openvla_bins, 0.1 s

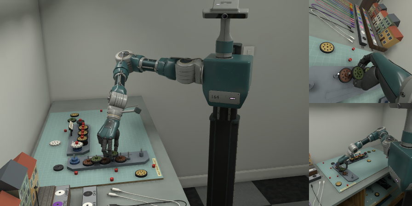R -179 208 1377, 1 95 32, -34 30 -89, 44, tips 16 15 125, 23 75 125, 6 75 125, -10 41 59, -22 41 53. Base. Camera 702, -1 -95 -32

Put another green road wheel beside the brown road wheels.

128 131 129 128 128 128 79 128 128 128 128 128 128 128 128 128 128 128 128 128 128 128 128 128 128
